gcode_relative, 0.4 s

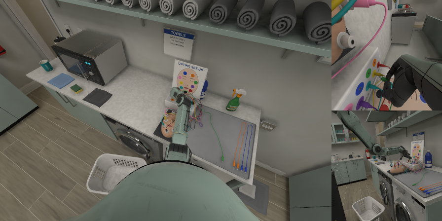R 867 -22 134, 72 -39 -58, 50 87 3, 0, tips 22 45 128, 25 68 130, 8 54 76, -13 52 67. Base. Camera 105 9 912, 60 7 -80, 11 -99 0

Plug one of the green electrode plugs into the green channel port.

G91 G1 X0.6 Y0.0 Z-13.0 A0.0 B0.0 C0.0 S0.5
